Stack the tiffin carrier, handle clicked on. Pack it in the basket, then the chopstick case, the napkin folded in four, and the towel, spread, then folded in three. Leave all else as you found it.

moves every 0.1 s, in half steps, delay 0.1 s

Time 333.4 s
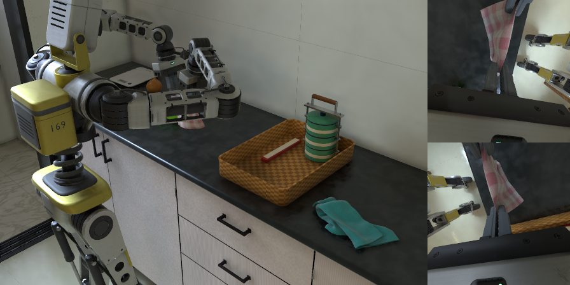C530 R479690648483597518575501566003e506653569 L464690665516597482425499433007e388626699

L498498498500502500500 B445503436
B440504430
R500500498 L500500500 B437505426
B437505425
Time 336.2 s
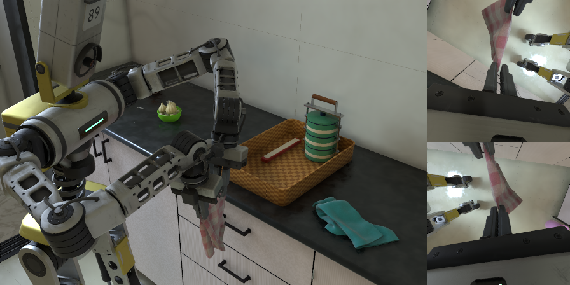C530 R495689484510597522590501456002e433653429 L505689505489597479410499544008e507626588

B548497446
B541498454
L499500504 B533499463
R500500502 B524500473
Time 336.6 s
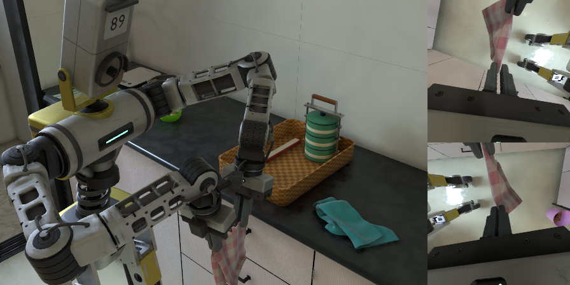C530 R501689457514597520581501441002e431653414 L516689476485597481419499559007e532626558

B514500484
R501498504 L499498504500498500500
hold
hold
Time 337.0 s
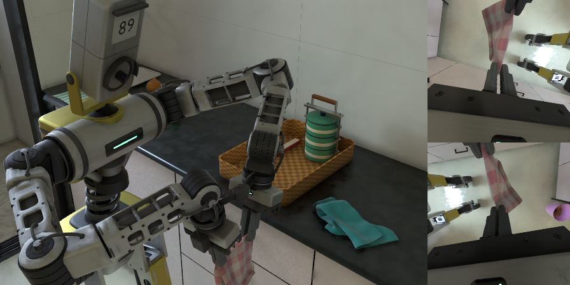C530 R503690448515597519578501437002e431653409 L518690467484597482422499563007e539626547

hold
hold
hold
hold
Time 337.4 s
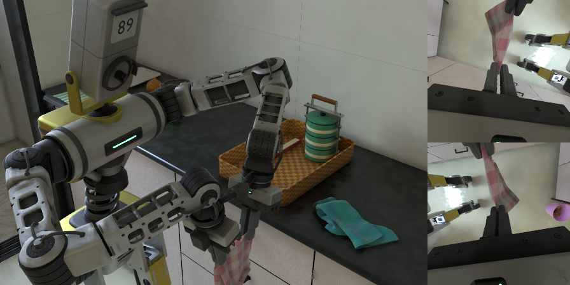C530 R503689449515597519578501437002e431653409 L518689467485597482422499562007e539626548

hold
hold
hold
hold
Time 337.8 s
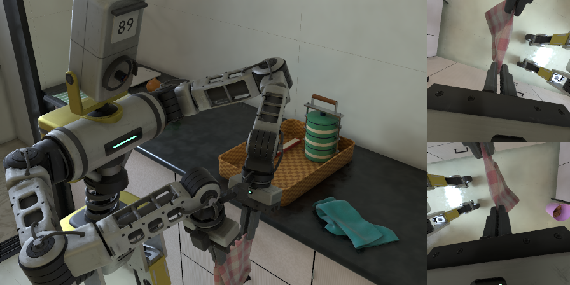C530 R503689449515597519578500437002e431653409 L518689467485597482422499562007e539626548

hold
hold
hold
hold
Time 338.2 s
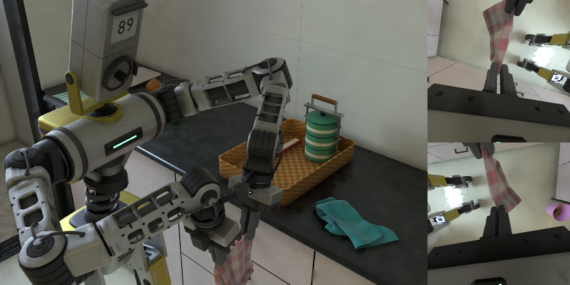C530 R503689449515597519578500437002e431653409 L518689467485597482422499562007e539626548

hold
hold
B500500503
B501500509
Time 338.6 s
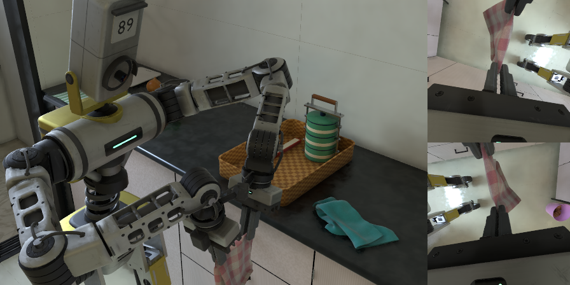C530 R503689449515597519578500437002e431653409 L518689467485597482422499562007e539626548

B502500516
B503500523
B503500530
R502500502 L502500502 B504500537
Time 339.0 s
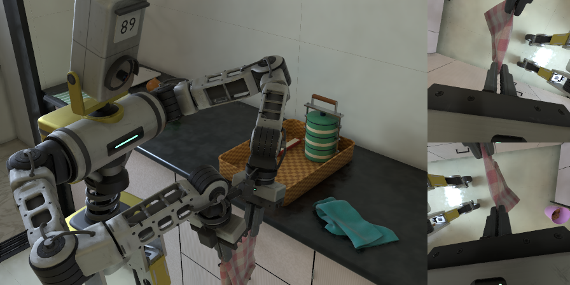C530 R507689452514597520580500441002e437653409 L521689471485597481419499559007e538626552

B505500543
B506500549
B507501555
B508501561
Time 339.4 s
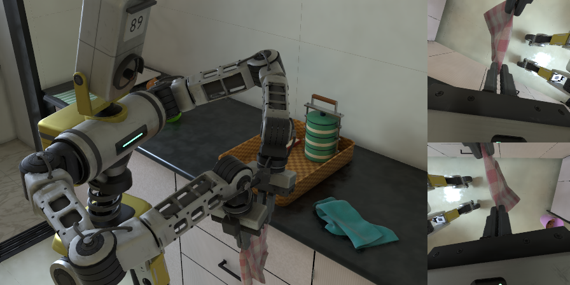C530 R518689462511597521587501451002e454653411 L529689483488597479412499548007e536626566

B508500566
B508500570
B509501573
L500500502 B509501576
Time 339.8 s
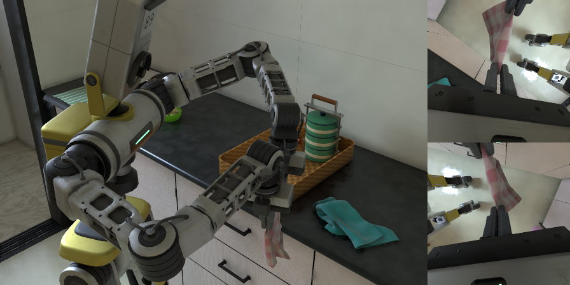C530 R532689480507597523595501469002e479653417 L539689502492597477404499530008e529626585

R502500502 B509501579
B510501581
B510500583
R500500500500498500500 B510500584
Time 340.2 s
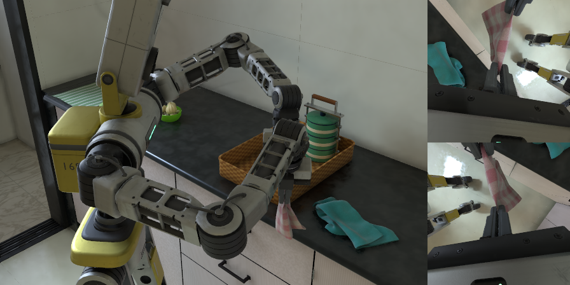C530 R545689508500597524600501496002e515653436 L546689532499597476400499503008e512626611

B510501583
B510501582
B510501582
B510501581
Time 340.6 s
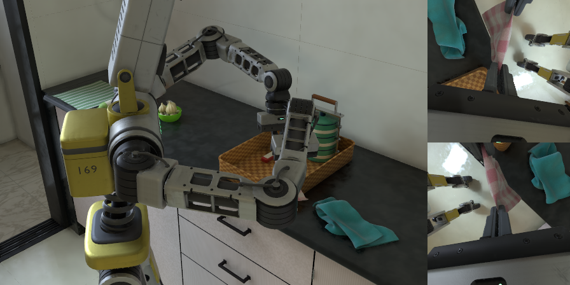C530 R550689533495597523598501519002e534653453 L545689556504597476402499481008e497626624

B510501578
B509500574
B508500571
B508501567
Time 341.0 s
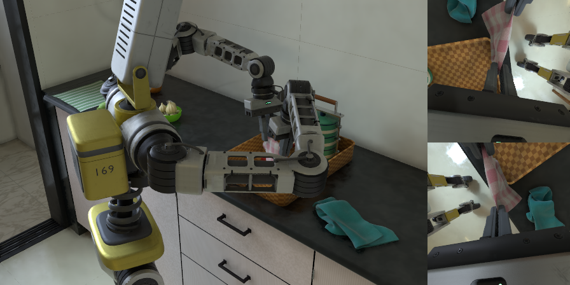C530 R549689561489597521591501542002e552653479 L539689582510597478409499458008e476626637

B508501562
B507500557
B506500552
B505500546
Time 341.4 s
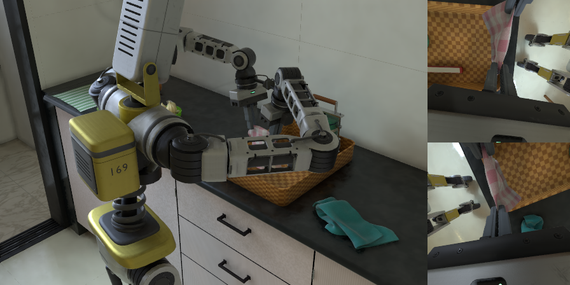C530 R542689584485597519580501560002e563653507 L528689603514597480420499440007e453626643

R500500498 B505500539
B504500533
R502500498 L502500498 B503500526
B502500519
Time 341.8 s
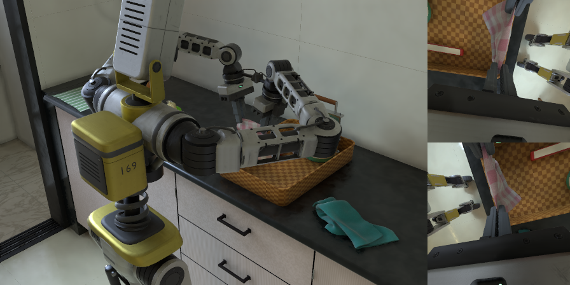C530 R537689595483597517573501568002e566653518 L521689612516597482427499432007e444626644

B501500511
R502500498 L500500498 B501500505
hold
hold
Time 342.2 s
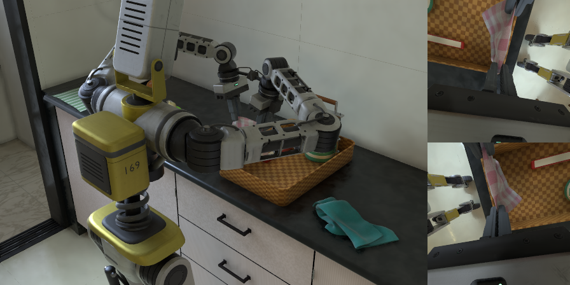C530 R535689598483597516570501571002e567653523 L518689615517597483430499429007e440626644

hold
hold
L500500500
hold
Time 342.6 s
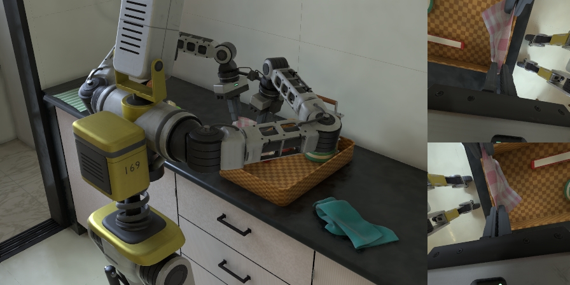C530 R535689598483597517570501571002e567653523 L518689615517597483430499429007e440626644

R511500508502500498500 L511500508502500498500
R531500520505500497500 L531502520505500495500
R556502535507500493500 L554502537510500490500
R576502549510500490500 L576502551513500486500
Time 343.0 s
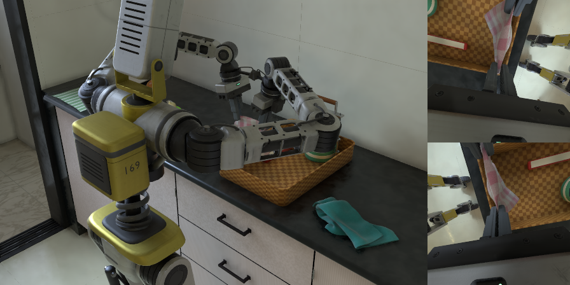C530 R538689600484597518570499571002e567653523 L521689617518597484430502429007e442627644

R589502557512500488500 L589502557515500485500e548508481
R592500560512500488500 L592502560517500483500e555508476
R594500561513500486500 L594500563519500483500e554514474
R594500563513500486500 L592502564517500483500e556522472
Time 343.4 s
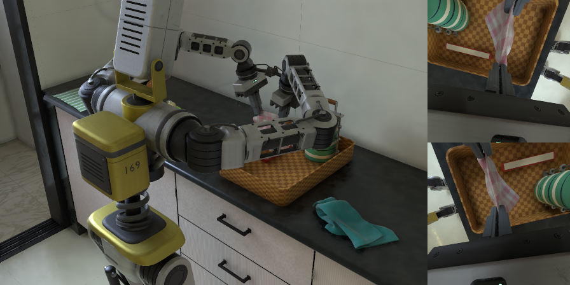C530 R556690612491596525570488570002e565653527 L540690629529596494431517430002e452629640

R590510560513500486500 L588512561517500483500
R581528554512500488500 L579530556517500483500
R563552542510500490500 L561552542515498487500
R538576525 L536576527510498490500
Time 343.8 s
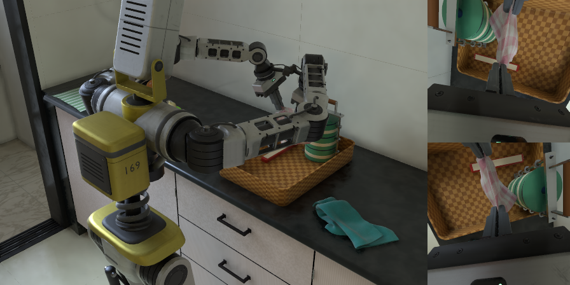C530 R575693625499594534568476569002e561653536 L558693641540592506433533433002e465636634

R517588509 L514588513e511544496
R502588500500500500500 L500588502500500498500e511538498
R490580490495500505500 L490580490495500503500e504536499
R480570478490500510500 L478570477490500510500
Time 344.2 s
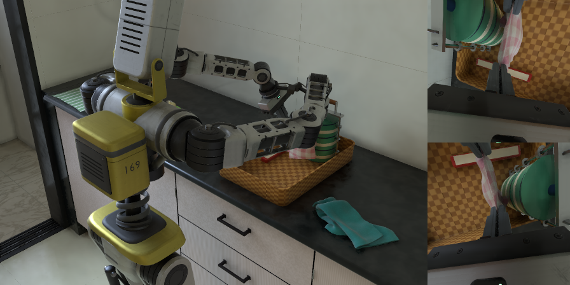C530 R580710628501594535568474569002e558661539 L563710644543590509435538434002e469646632

R471560470488500512500 L471560472487500516500
R468554465485500513500 L467556467484500517500
R468550465485500513500 L466552467483500515500
R469546468487500514500e501516492 L467546469485500513500
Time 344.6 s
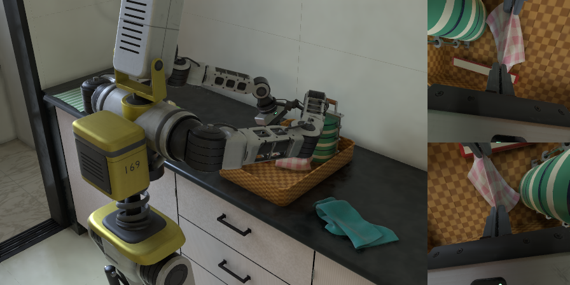C530 R573726621491596526570488570002e557668538 L557726637533594499432523431002e469655631

R471538472490500510500 L471538472488500512500
R474530475493500507500 L474530475490500510500
R478524476 L476524477492500509500
R478520476498500502500 L476522477492500509500
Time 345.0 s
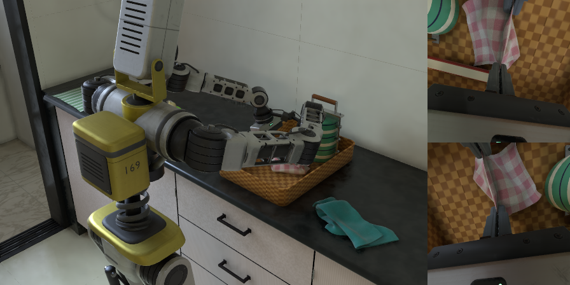C530 R568733616485597520570496571002e558671536 L551733632526596491430513429002e468658632

R476520475497498504500 L476522477492500509500
R478520476 L476520477493500507500e495504505
R478520476498500502500 L476520477495500507500e493502505
R478520477498500502500 L478518477495500507500e495502503
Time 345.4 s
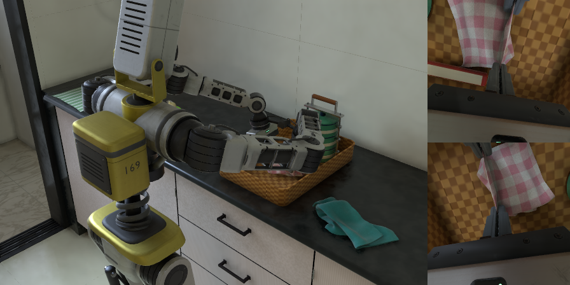C530 R563738611483597518570499571002e560674530 L546738627521597486430505429002e467660633

R483514483 L483514483495500505500
L491506492
R498502498
hold
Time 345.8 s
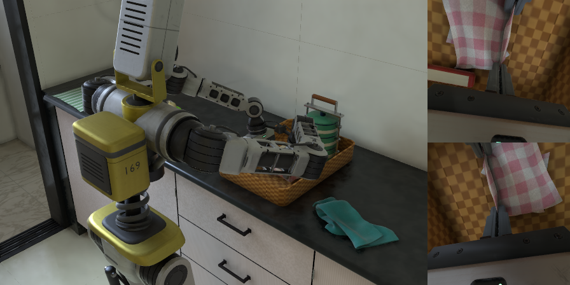C530 R559741607483597517570500571002e561676526 L542741623517597483430500429002e466660634

hold
hold
R500498500500500500523 L500500500500500502524
hold
hold
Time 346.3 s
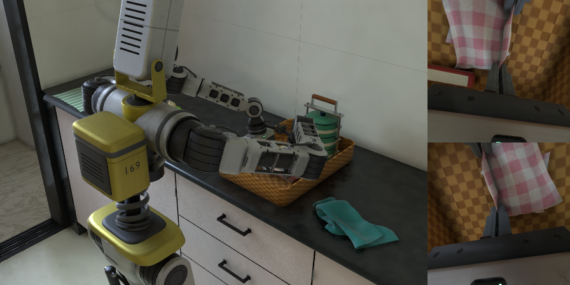C530 R559741607483597517570500571015e561676526 L542741624517597483430500429018e466660633

R500500500
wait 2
R498492498 L500492500
R496476497 L496476497
R496462497 L495462495
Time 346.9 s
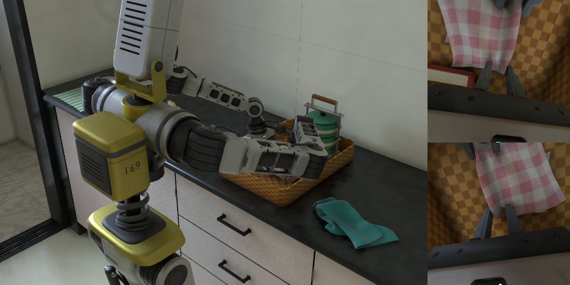C530 R559740607483597517570500571025e561676526 L542740623517597483430499429026e466660633

R494460497 L495460495
R495452495 L496452497
R497438495e513466496 L496438497
R496420497 L496418497
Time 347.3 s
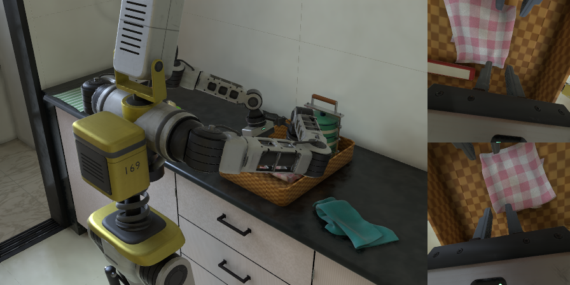C530 R558729606483597517570500571025e564670524 L541729623517597483430500429026e463652637

R494402497 L497402495e486442508
R495396495 L497396495e487438504
R495398495498502502500 L495400495e487444502
R497416495 L495416495e490458500
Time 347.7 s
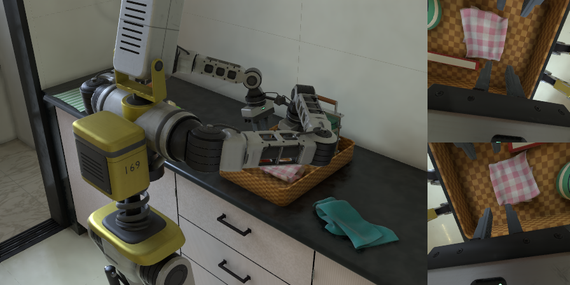C530 R558711605483597518570499571025e566662523 L541711622517597483430500429026e461643638

R498438500500500500500 L498438498e494468497
R498464500 L500464500
L500486498
hold
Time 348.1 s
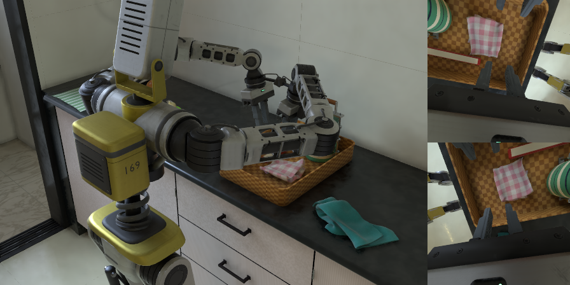C530 R557697604483597517571500571025e566656524 L540697621517597483430500429026e459635637

hold
hold
R500500500
B503500500
B506500500
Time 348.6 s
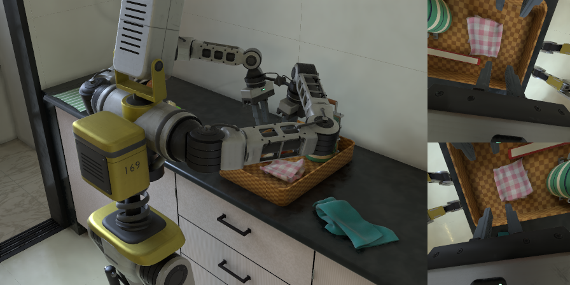C530 R557696604483597517571500571025e566656524 L540697621517597483430500429026e459635637

B508500500
B508500500
B508500500
B506500500
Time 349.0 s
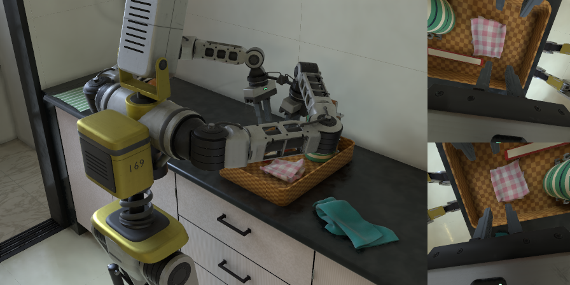C530 R559696607483597517571500571025e568656526 L542697623517597483430500429026e462635640

B503500500
hold
L498498500 B501500500
hold
